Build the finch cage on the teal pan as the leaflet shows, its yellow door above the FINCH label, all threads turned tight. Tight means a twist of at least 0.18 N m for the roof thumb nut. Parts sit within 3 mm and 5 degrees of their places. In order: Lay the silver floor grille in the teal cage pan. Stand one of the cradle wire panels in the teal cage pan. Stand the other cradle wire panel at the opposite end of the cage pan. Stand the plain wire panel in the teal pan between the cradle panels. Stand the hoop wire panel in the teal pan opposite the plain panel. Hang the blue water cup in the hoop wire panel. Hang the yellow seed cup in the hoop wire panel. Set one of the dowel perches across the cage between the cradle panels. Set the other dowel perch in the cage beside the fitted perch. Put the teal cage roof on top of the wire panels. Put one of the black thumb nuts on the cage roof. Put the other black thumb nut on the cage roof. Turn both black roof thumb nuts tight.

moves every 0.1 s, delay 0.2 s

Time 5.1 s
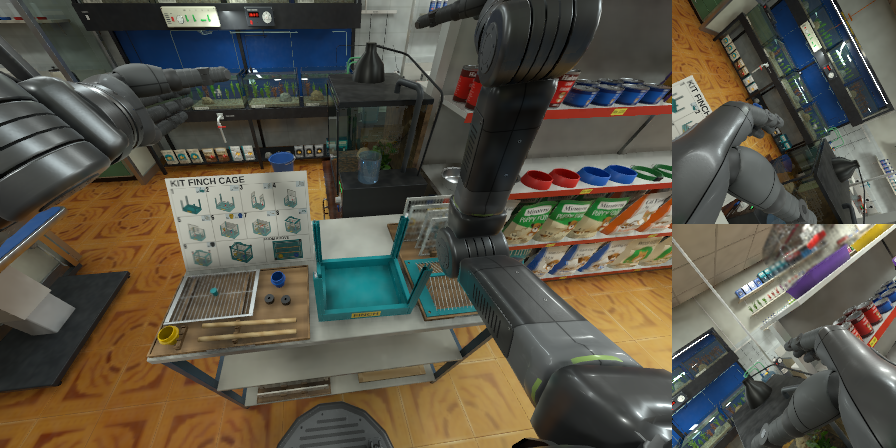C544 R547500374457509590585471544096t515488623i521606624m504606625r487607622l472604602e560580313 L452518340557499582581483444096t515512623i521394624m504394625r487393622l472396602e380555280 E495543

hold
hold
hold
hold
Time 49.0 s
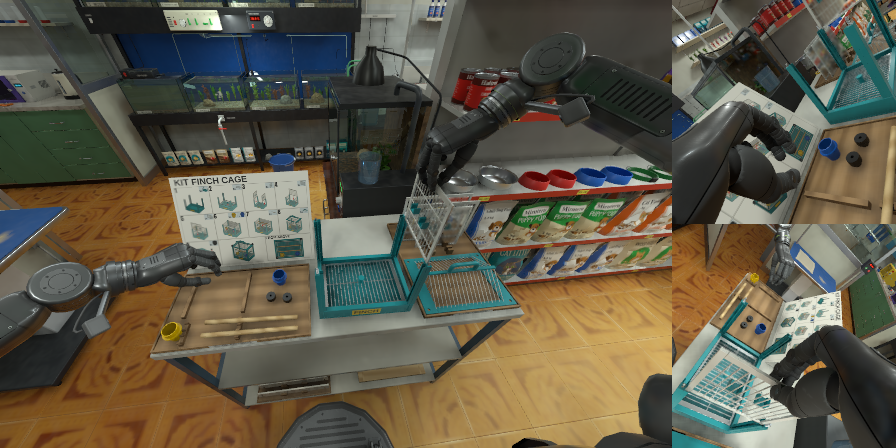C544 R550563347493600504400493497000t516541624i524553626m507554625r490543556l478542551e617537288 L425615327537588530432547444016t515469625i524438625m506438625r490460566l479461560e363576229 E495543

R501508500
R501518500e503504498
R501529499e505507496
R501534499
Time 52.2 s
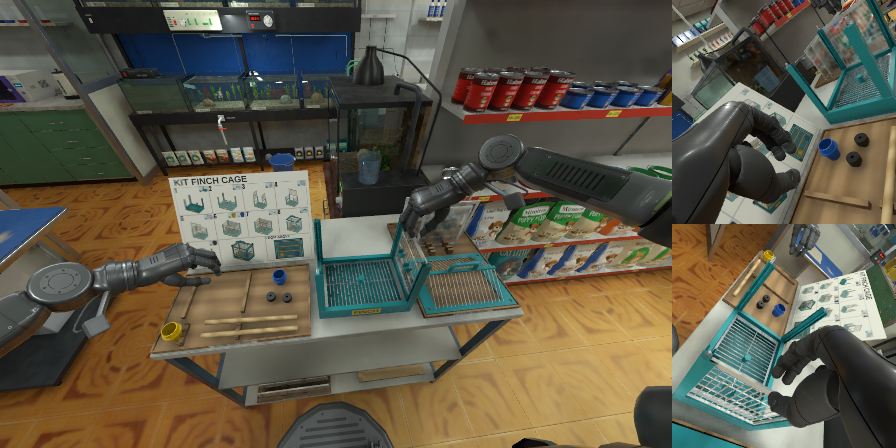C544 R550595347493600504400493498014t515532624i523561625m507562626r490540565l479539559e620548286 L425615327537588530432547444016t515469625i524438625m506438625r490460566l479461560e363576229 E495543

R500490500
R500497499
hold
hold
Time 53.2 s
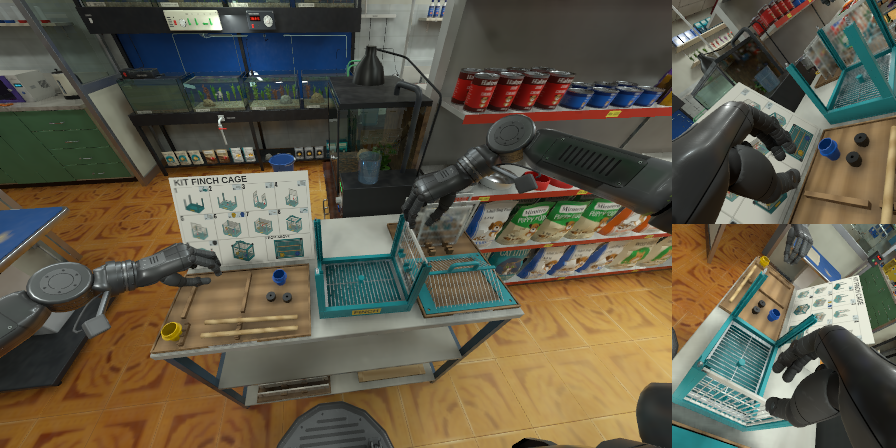C544 R550590347493600504400493497059t514509627i523587628m506580628r489542595l480536576e620545286 L425615327537588530432547444016t515469625i524438625m506438625r490460566l479461560e363576229 E495543

Rm498521497r500549517l492563517
Rr501530500
Rr500512498l500513495
R501499500t500503501i500498501m500498500r500502498l501493503
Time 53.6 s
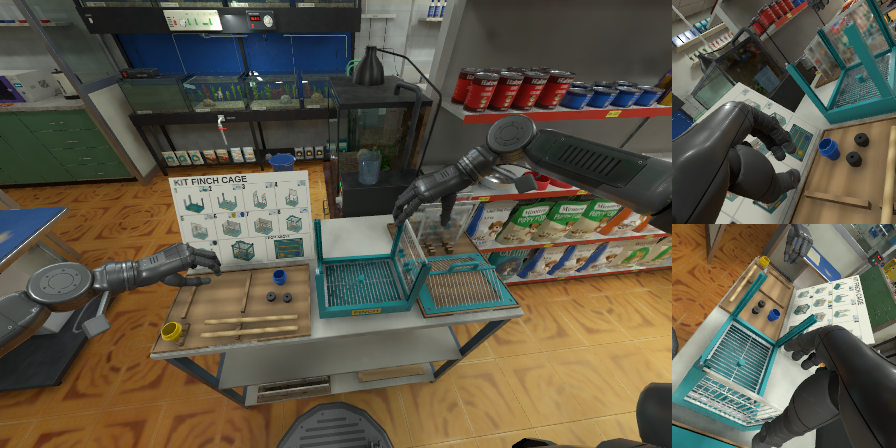C544 R550590347493600504400493497096t515488623i521606624m504605626r488600623l471599605e620545286 L425615327537588530432547444016t515469625i524438625m506438625r490460566l479461560e363576229 E495543

R504499502500503501500t500508501i500492501m500491500r500492499l501493503
R507499505500508501500t500511501i500489501m500488500r500489500l501493503
R511500509501512502500t500512500i500487500m500488500r500488500l500492502
R514500512501516502500t500511500i500489500m500488500r500488500l500488502
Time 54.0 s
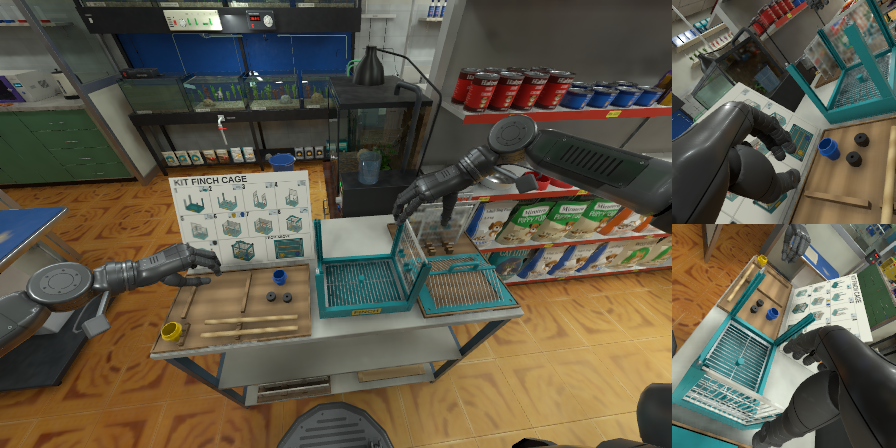C544 R551590349492600504400492503087t515496625i521597626m504598625r488597621l472594607e621545285 L425615327537588530432547444016t515469625i524438625m506438625r490460566l479461560e364576229 E495543

R516500513501518502500t500512500i500489500m500488500r500488500l500485501
R517499513501518503500t500513500i500488500m500488500r500488500l500487500
R517499514501518503500t500512500i500489500m500488500r500488500l500489500
R517500514501519502500t500511500i500488500m500488500r500488500l500488500
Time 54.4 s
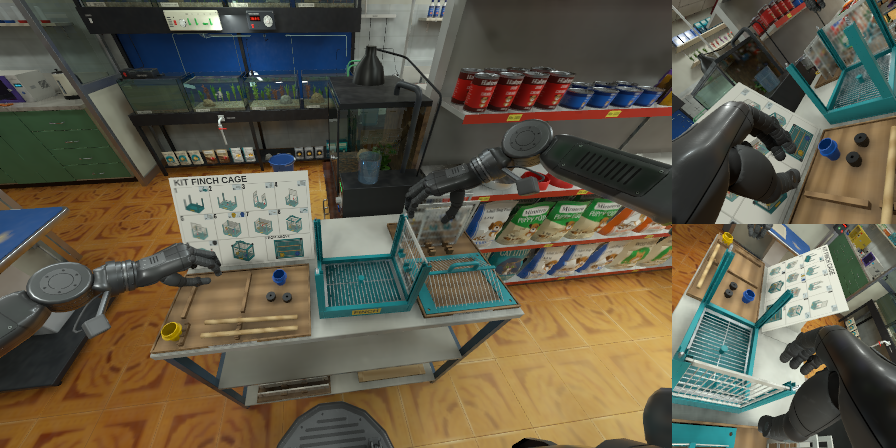C544 R558590355489599508405488530054t515512624i521581625m504581625r488580622l472576609e624547280 L425615327537588530432547444016t515469625i524438625m506438625r490460566l479461560e363576229 E495543

R516500514501519502500t500510500i500488500m500488500r500488500l500490500
R516499514501519503500t500510500i500488500m500488500r500488500l500495500e505497490
R516499514501518503500t500510500m500490500r500495500l500497500
R516499514501518503500t500509500i500494500m500494500r500495500
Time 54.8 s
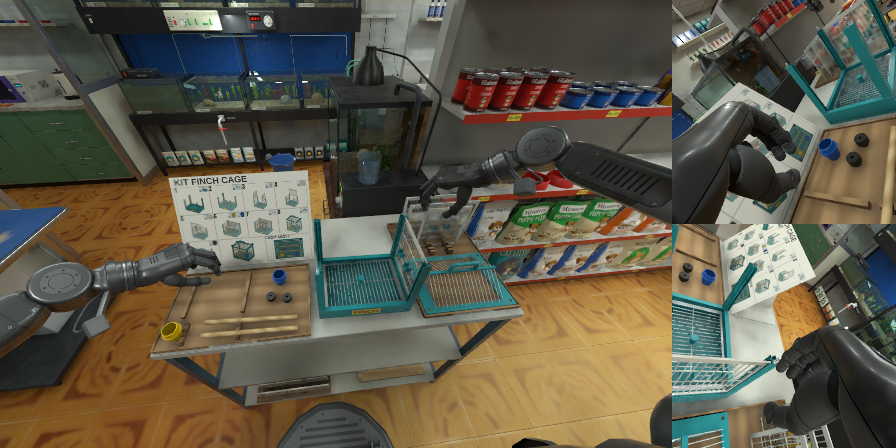C544 R564590360489599511416484552030t515523625i521568626m504568626r488567622l472565609e626547276 L425615327537588530432547444016t515469625i524438625m506438625r490460566l479461560e363576229 E495543

R516500514501519502500t500504500i500496500m500497500
R517500515500519502500t500500499i500498500
R517501516499518501500t500507498i500495499m500497499
R517502518499518500500t500502500i500499500m500499500
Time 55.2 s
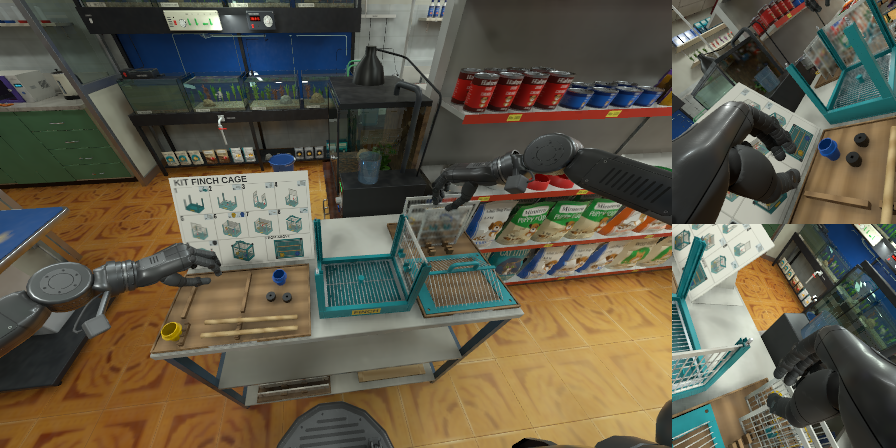C544 R571590367488598515434481572016t515530624i521562626m504562626r488562622l472564609e628547274 L425615327537588530432547444016t515469625i524438625m506438625r490460566l479461560e363576229 E495543

R518504521497519499500
R519506523495519499500i500502500m500501500
R520507525494518498500
R520509525493517497500e486489520
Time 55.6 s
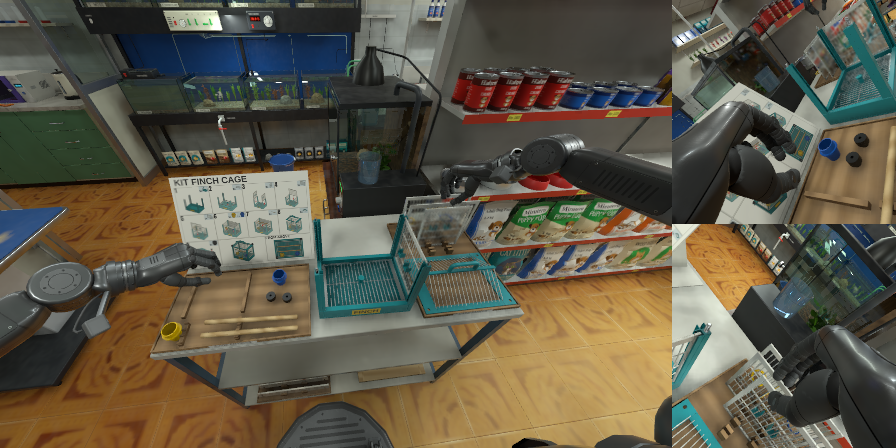C544 R579592375492599513456485588013t515532624i521561625m504561625r488562622l472564609e626545277 L425615327537588530432547444016t515469625i524438625m506438625r490460566l479461560e363576229 E495543

R519510525493516496500e483490524
R518512524493515496500
R514519518495512497500
R509523511497508498500
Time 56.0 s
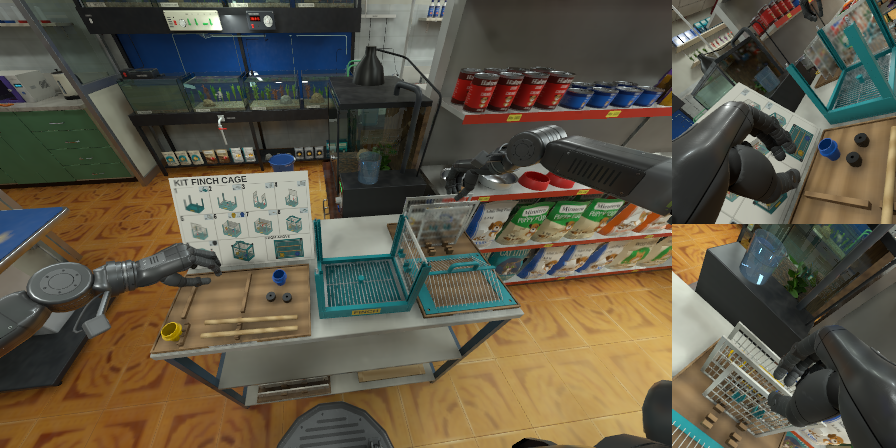C544 R588597386498600503477497597014t515532624i521561625m504561625r488562622l472564609e619542287 L425615327536588530432547444016t515469625i524438625m506438625r490460566l479461560e363576229 E495543

R505522504
R502517501
R501510499
hold
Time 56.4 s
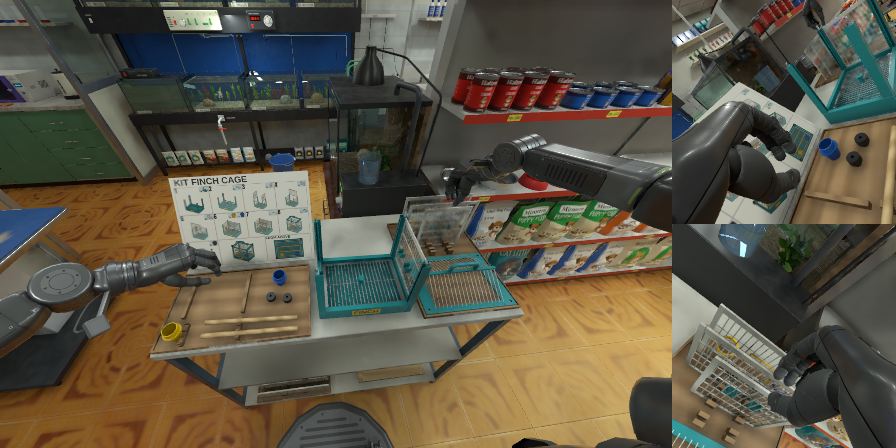C544 R591606389500600500484500599014t515532624i521561625m504561625r488562622l472564609e616545291 L425615327537588530432547444016t515469625i524438625m506438625r490460566l479461560e363576229 E495543

hold
hold
hold
R500506499
R500513499
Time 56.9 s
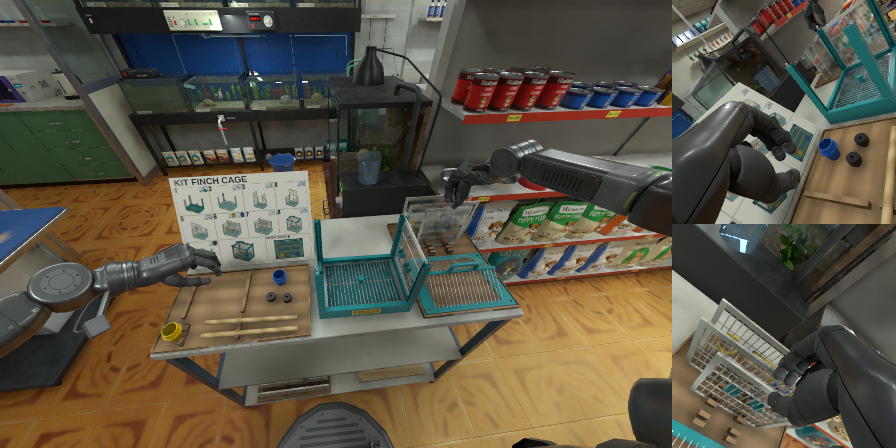C544 R591607389500600500484500599014t515532624i521561625m504561625r488562622l472564609e616545291 L425615327537588530432547444016t515469625i524438625m506438625r490460566l479461560e363576229 E495543

R500516499
R500514500
R500508500
hold
